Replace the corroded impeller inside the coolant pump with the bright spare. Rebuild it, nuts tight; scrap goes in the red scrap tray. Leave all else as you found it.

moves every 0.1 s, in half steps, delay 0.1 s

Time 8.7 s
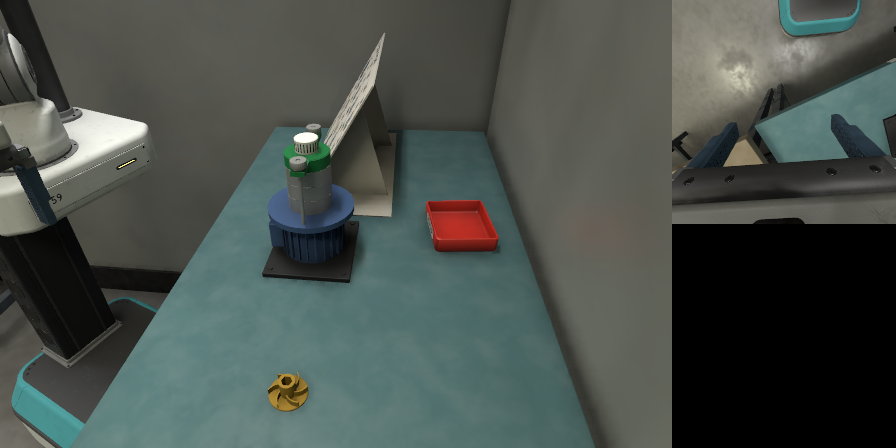C535 R405571343500600500549500587110e370453406

hold
B503500503
B510500511
B519500524
B529501539
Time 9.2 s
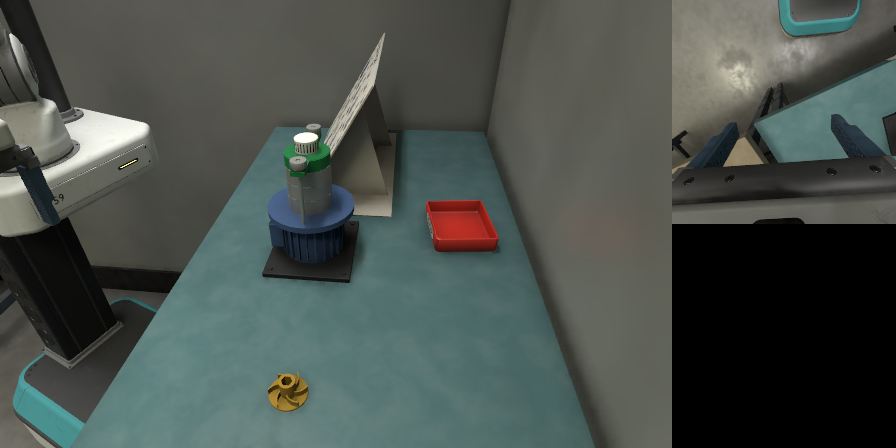C535 R409571342500600500548500588110e374453405

R504500501 B537502553
B544503564
B547504571
B549505576
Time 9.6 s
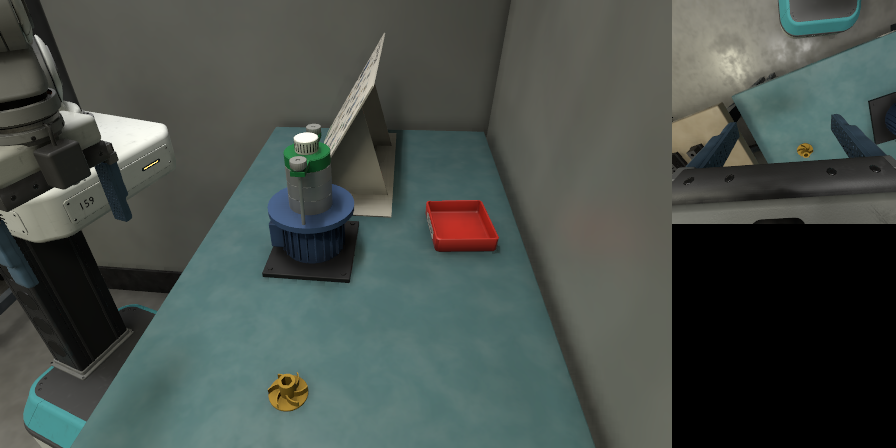C535 R436571344500600500538500593110e393453401

R500500500 B548506576
B545507571
B538507562
B531510544
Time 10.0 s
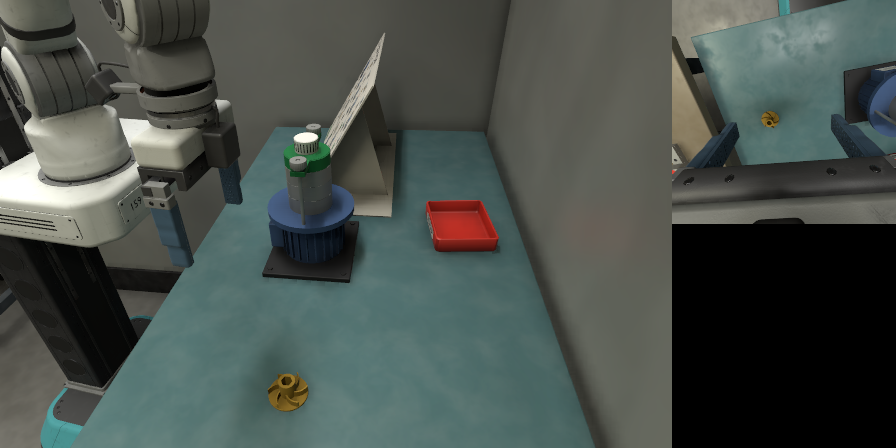C535 R469571352500600500520500598110e416453401

B521511523
B510513504
R494498497
hold
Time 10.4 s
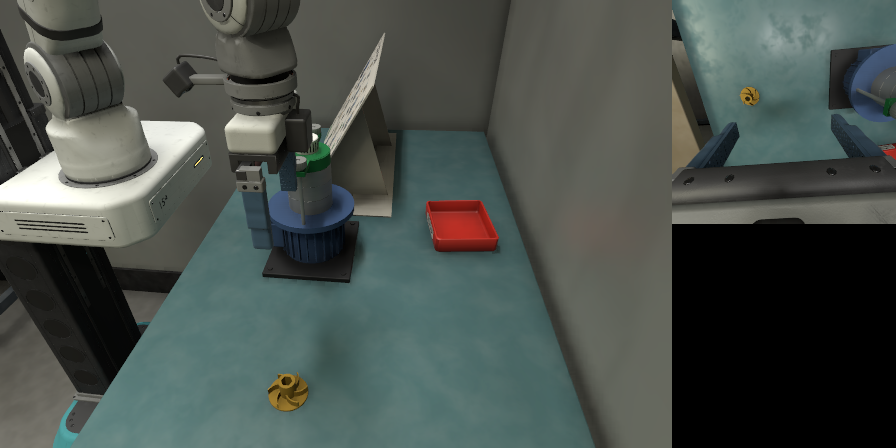C535 R479571356499600500515500599110e423453402

hold
hold
hold
hold
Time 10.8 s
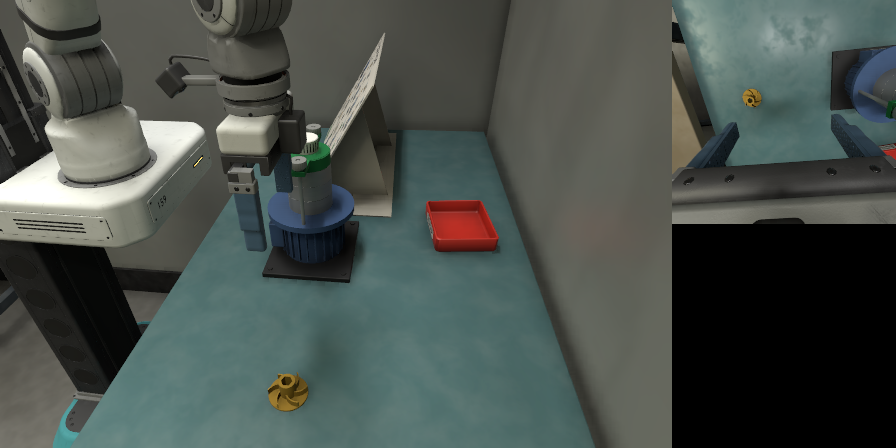C535 R478571355500600500516500599110e423453402

hold
hold
R503484514500514500460 B500500500
R507468531500526500460
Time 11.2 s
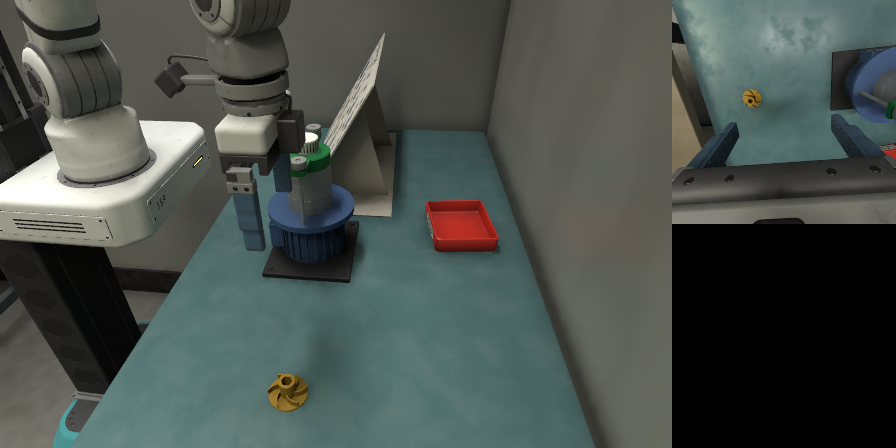C535 R478570356500600500519500598109e423453403

R511464559500532500460
R516474580500534500460
R521482592500534500460
R521488595500532500460
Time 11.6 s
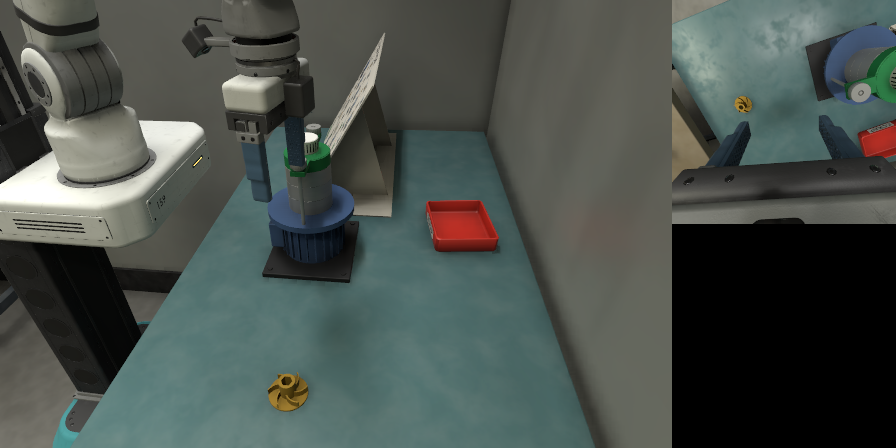C535 R482564371500600500541500591073e418450411

R520494597501532499460
R520496594501534499468
R517498583503534500500
R514500564503530500500
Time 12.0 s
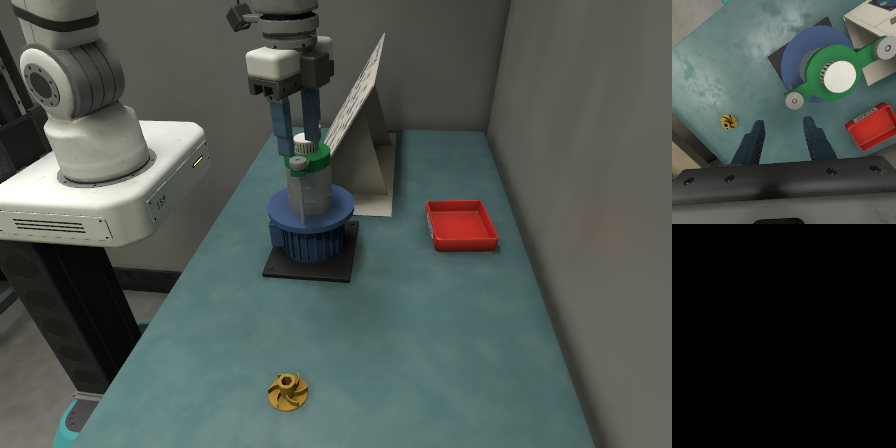C535 R486563389500600500562500579037e416449417

R507500536503520500500
hold
hold
R500500500500500500500
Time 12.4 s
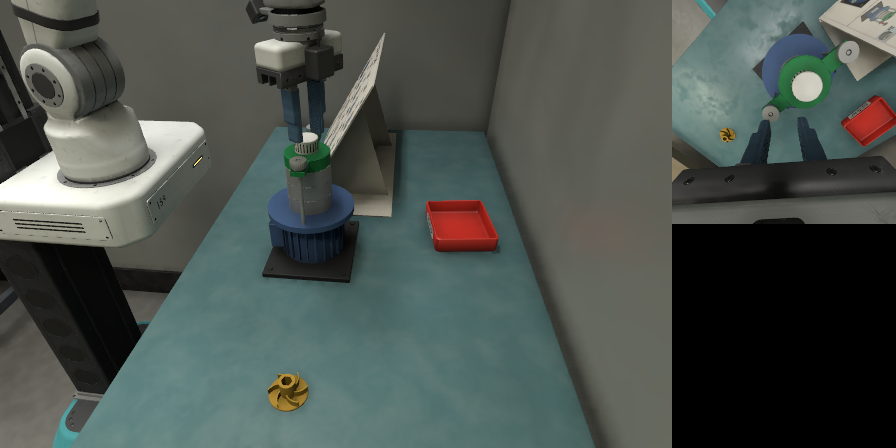C535 R487563394500600501568500573032e416449418

R500500500
hold
R497502497
R490512491
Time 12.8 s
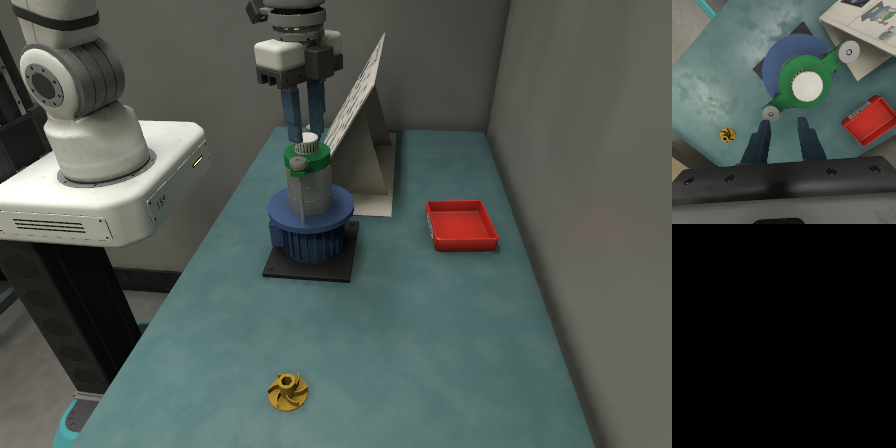C535 R487563394500600500568500573032e416449418

R479524484
R481536485
R488542492
R496536499
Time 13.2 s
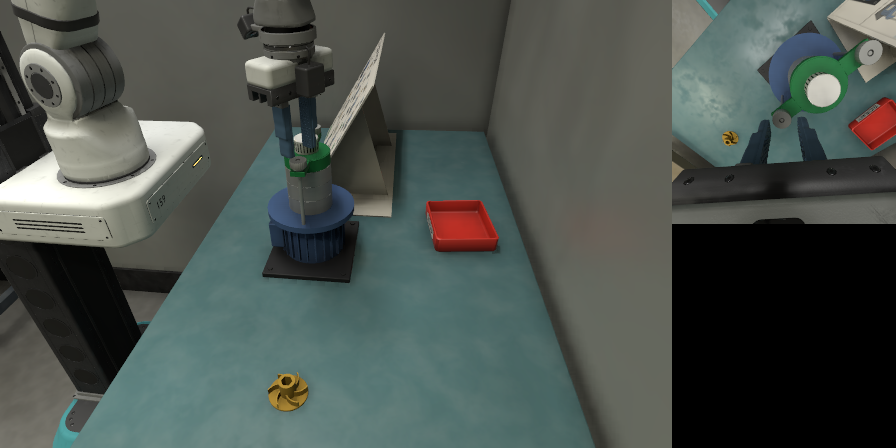C535 R483570391500600501568500573032e418449416

R499526499
hold
R500504500
hold
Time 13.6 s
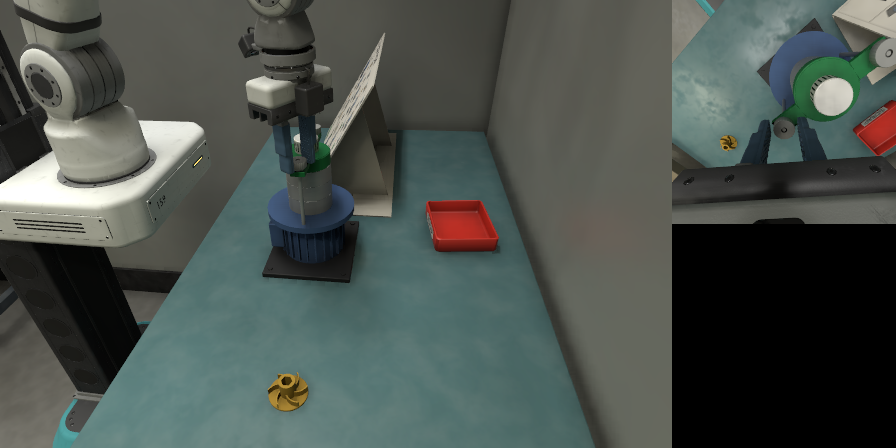C535 R483573391500600500568500573032e421450416

R500500500500498500469
hold
R500500500500500500500
hold
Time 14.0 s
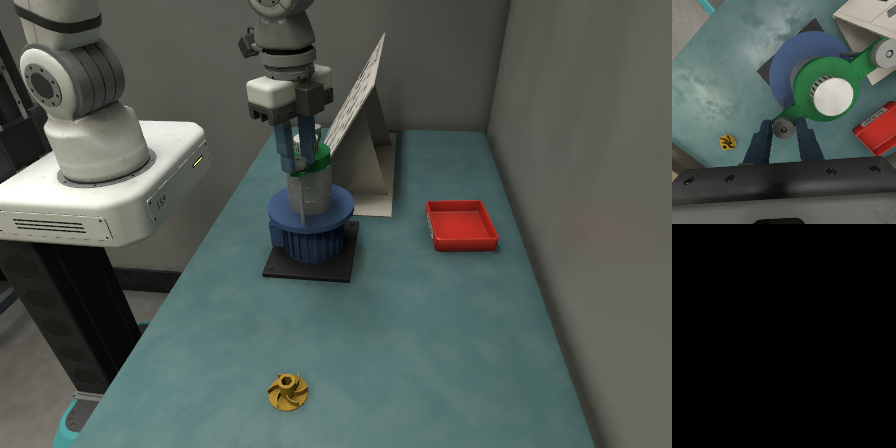C535 R483573391500600500568500573025e421450416

hold
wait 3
R500500500500454500500
R500500500500408500500
R500500500500386500500
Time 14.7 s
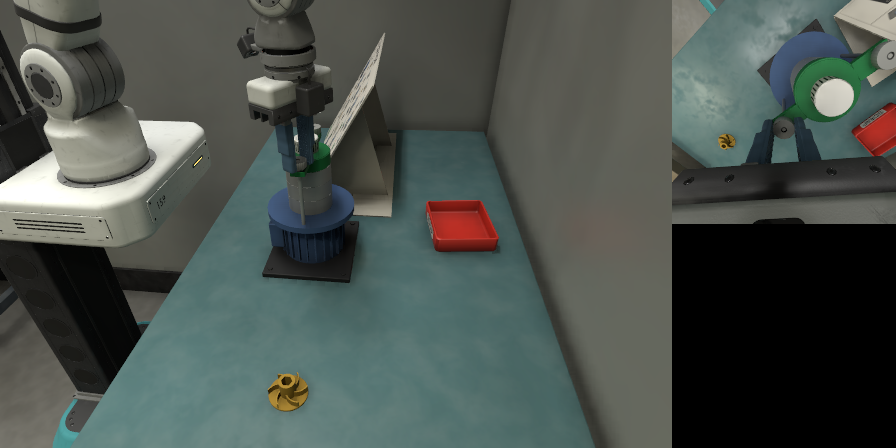C535 R483573391500600500552500586024e421450415

R500500500500384500500
R500500500500384500500
R500500500499384499500
R500500500499384499500
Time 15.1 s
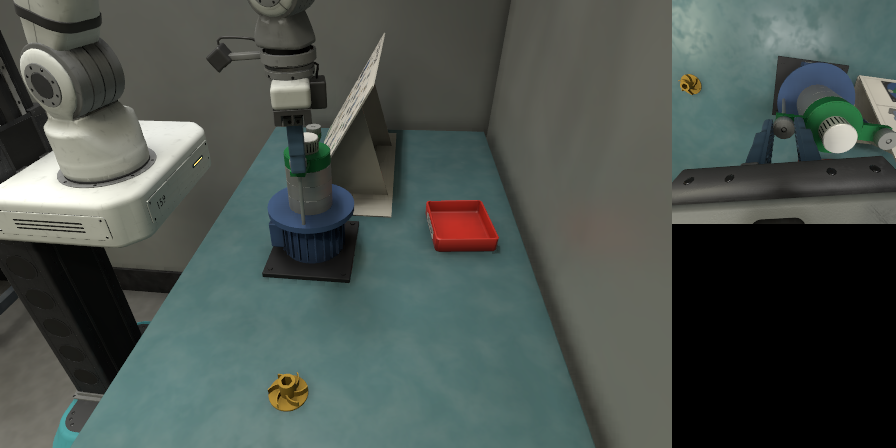C535 R483573391500600500473499596024e421450416

R500500500499384499500
R500500500499384499500
R500500500499384499500
R500500500499382499500
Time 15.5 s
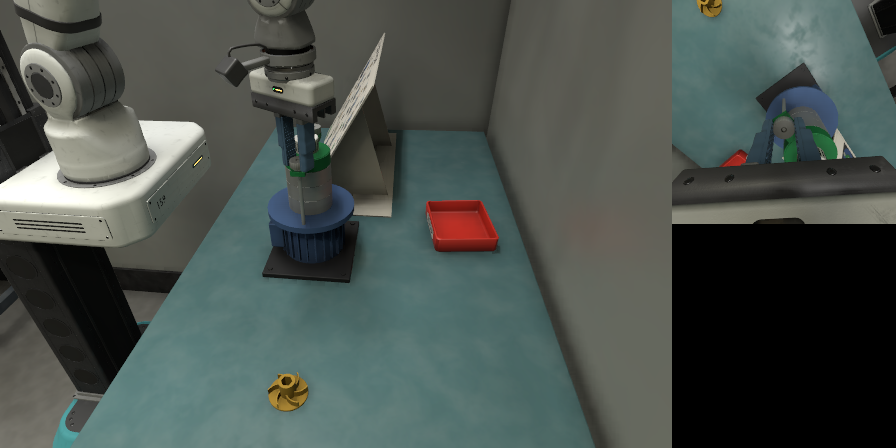C535 R483573391500600501411500546024e421450416

R500500500499382499500
R500500500499384499500
R500500500499384499500
R500500500500384500500
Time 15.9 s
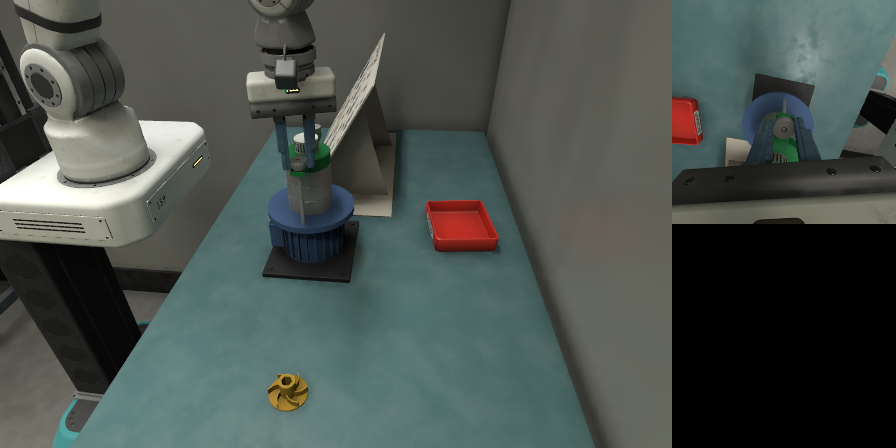C535 R483573391500600500406500466024e421450416

R500500500500392500510
R500500500500430500507
R500500500500470500500
hold
